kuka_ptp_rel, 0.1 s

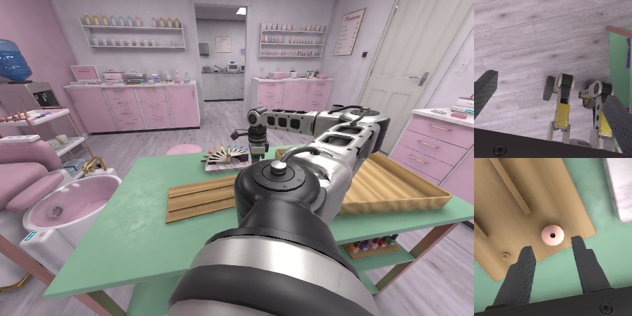R joints 85 128 -92 99 92 -84 -45, 125 -626 69, 0 0 -100, 27 -96 0, 39. L joints 147 38 -126 80 -50 102 -148, 440 260 354, 0 0 -100, 0 -100 0, 110. Torso joints 280. Base. Head -76 31. Camera 62 -87 436, 21 -83 -52, -97 -25 0

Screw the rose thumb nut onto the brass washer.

R: PTP_REL {A1 0.15, A2 -0.12, A3 -1.19, A4 -0.11, A5 -0.24, A6 1.03, A7 -0.02}
